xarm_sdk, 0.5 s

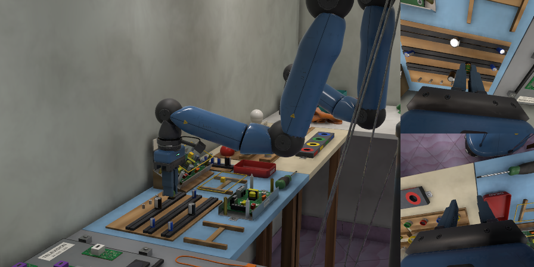R 370 -305 119, 0 0 -100, -9 100 0, 45. L 479 320 91, 0 0 -100, -8 100 0, 12. Base. Camera -392 1637 650, 49 -84 -24, -86 -50 -1
right.set_servo_cartesian([370.3, -304.8, 119.1, 179.8, 0.0, -174.7])
right.set_gripper_position(410)
left.set_servo_cartesian([479.0, 319.9, 91.4, 179.9, 0.1, -175.7])
left.set_gripper_position(107)
base.move(0.0, 0.0, 0.0)

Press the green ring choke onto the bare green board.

right.set_servo_cartesian([370.0, -305.2, 119.1, 179.8, 0.0, -174.7])
left.set_servo_cartesian([432.9, 212.1, 94.4, 180.0, -0.1, -175.7])
left.set_gripper_position(0)
base.move(0.0, 0.1, 0.0)
